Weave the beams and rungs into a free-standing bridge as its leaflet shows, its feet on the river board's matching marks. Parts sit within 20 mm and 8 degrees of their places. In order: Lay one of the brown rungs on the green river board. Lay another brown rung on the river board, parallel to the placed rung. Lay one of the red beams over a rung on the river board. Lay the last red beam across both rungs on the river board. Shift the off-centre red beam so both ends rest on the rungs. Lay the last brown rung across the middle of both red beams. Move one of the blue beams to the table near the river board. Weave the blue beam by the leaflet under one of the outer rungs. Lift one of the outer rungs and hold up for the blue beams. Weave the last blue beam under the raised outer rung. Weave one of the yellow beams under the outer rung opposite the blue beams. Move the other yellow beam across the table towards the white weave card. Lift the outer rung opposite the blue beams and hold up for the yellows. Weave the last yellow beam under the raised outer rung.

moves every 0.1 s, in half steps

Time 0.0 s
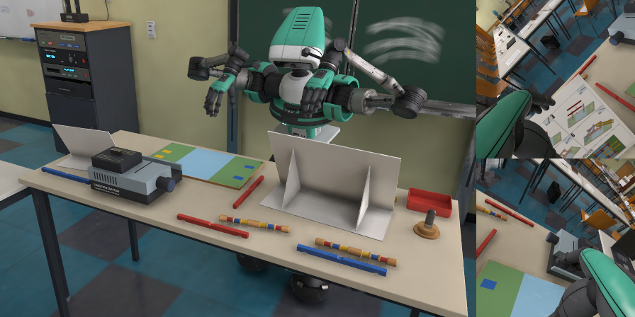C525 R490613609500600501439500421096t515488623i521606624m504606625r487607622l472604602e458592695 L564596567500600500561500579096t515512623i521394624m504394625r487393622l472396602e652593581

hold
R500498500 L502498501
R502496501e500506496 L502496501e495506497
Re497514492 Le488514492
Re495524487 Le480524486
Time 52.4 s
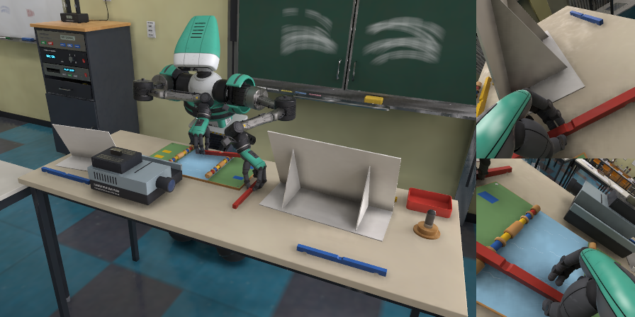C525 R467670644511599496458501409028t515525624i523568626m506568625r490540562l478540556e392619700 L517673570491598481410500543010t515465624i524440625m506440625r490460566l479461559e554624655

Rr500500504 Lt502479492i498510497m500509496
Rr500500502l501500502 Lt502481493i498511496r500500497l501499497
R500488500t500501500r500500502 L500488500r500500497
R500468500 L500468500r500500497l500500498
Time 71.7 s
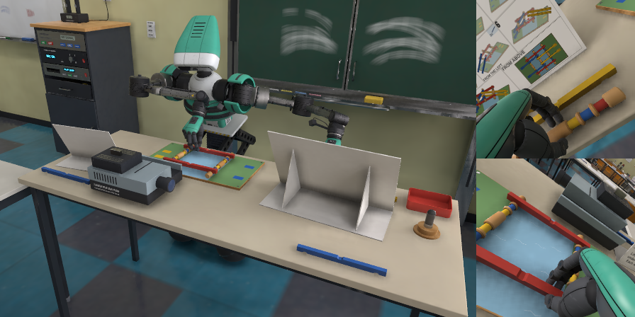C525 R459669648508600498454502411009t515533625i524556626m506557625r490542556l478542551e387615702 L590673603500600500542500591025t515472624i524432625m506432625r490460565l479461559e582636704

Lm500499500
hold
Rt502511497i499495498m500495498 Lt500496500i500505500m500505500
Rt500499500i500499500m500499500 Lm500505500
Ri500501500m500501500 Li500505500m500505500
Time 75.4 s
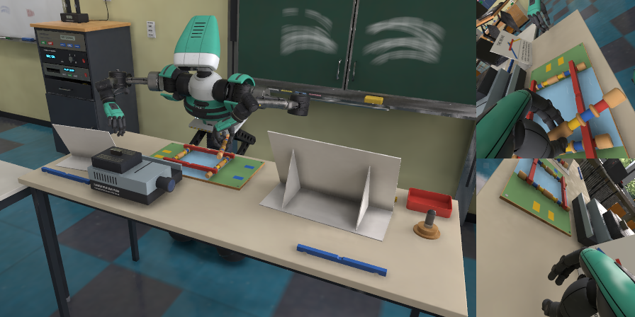C525 R364662672492599492570500429029t515525625i524568626m507568626r490540566l479539559e341625774 L485655627499600501599501483016t515470624i523439626m506439625r490458556l478459551e571625672

R396500529495462506500e501502512 L385508493497540501500
R396502529496462504500e499504493 L400508491497534501500
R397502527496460504500e499502484 L423508489497526501500
R399502528496460504500 L453506490497516501500
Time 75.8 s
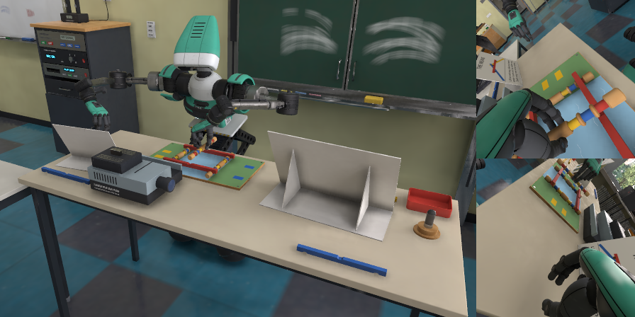C525 R343663678493599486586499449029t515525625i524568626m507568626r490540566l479539559e341626774 L465657625500600500592500460016t515470624i523439626m506439625r490458556l478459551e556619657

R401500529496462504500 L480502495
R414500525496466504500
R435502519496474503500
R461502512499484502500
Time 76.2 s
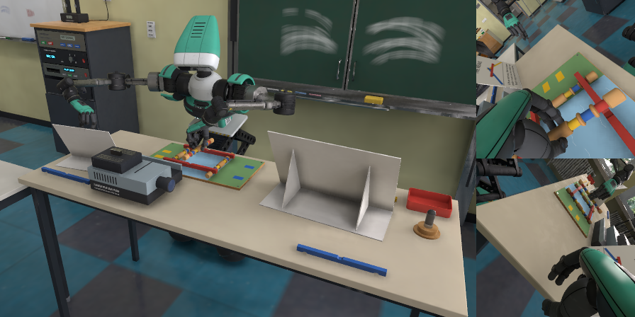C525 R325663683495598480596499471029t515525625i524568626m507568626r490540566l479539559e341626768 L463657624500600500590500457016t515470624i523439626m506439625r490458556l478459551e553619655

R482500505
Lt501481494m500508497r500499500
hold
hold
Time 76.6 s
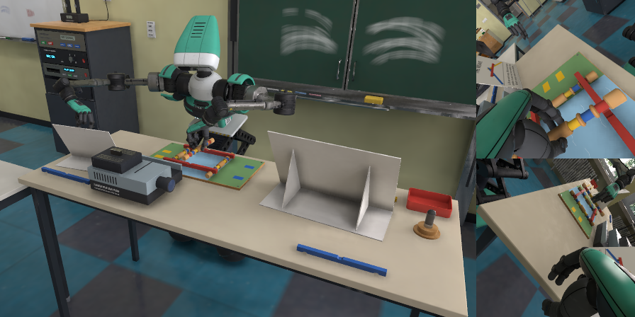C525 R323663683496598480596499474029t515525625i524568626m507568626r490540566l479539559e341626766 L463657624499600500590500457016t515470624i523439626m506438625r490458556l478459551e554619655

hold
hold
R499498502
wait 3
L501510503500498500500
L501524503501496498500
